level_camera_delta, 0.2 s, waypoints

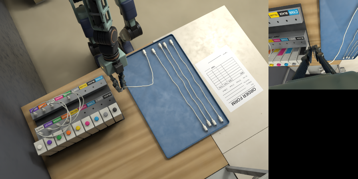R -58 1009 290, 14 91 -40, 82 12 56, 12. Base. Camera 1160, 0 96 26, 100 0 0

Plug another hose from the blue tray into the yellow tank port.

R466518479501511489488 B500500500
